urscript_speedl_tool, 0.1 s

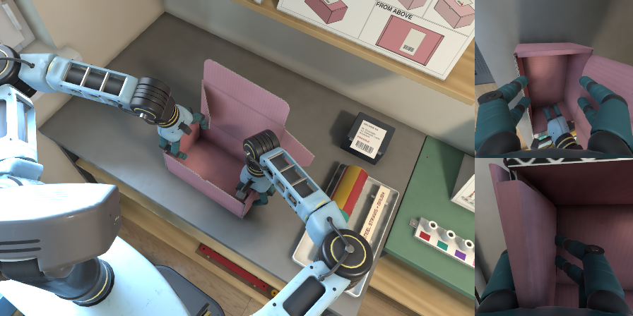R 95 913 378, 1 99 -15, -83 10 54, 3, tips 18 -12 129, 19 7 128, -19 7 127, -19 -12 129. L -88 769 478, 25 95 19, 53 -30 80, 75, tips 19 46 131, 19 -46 131, -19 -46 131, -19 47 131. Base. Camera 940, 5 88 48, 100 -5 0

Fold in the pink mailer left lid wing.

speedl(in_tool([0.000, 0.000, 0.000, 0.00, 0.00, 0.00]), a=5) # right
rq_move(255) # right
set_thumb([0.000, 0.000, 0.000]) # right
set_index([0.000, 0.000, 0.000]) # right
set_middle([0.000, 0.000, 0.000]) # right
set_ring([0.000, 0.000, 0.000]) # right
speedl(in_tool([0.015, -0.046, -0.044, 0.08, 0.01, -0.03]), a=5) # left
rq_move(83) # left
set_thumb([0.000, 0.000, 0.000]) # left
set_index([0.000, 0.000, 0.000]) # left
set_middle([0.000, 0.000, 0.000]) # left
set_ring([0.000, 0.000, 0.000]) # left
set_base([0.000, 0.000, 0.00])
